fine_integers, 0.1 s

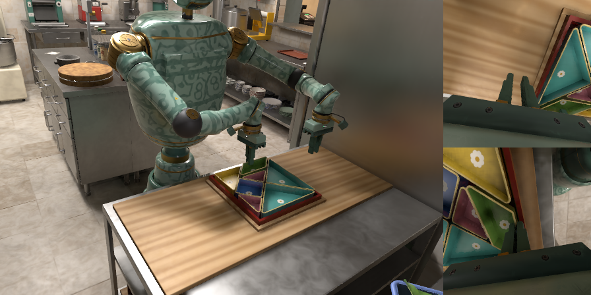R 349 97 61, 9 -1 -100, -99 13 -9, 3. L 505 270 129, 0 0 -100, -14 -99 0, 16. Base. Camera 1041 -746 681, -63 62 -47, 67 74 8
34928,9703,6103,-20303,23129,-1101,292,50469,27025,12851,-31336,2167,16,1610,0,0,0

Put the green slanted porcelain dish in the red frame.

34972,9717,5459,-20306,23132,-1098,1592,50469,27020,12853,-31335,2167,15,1610,1,-4,0
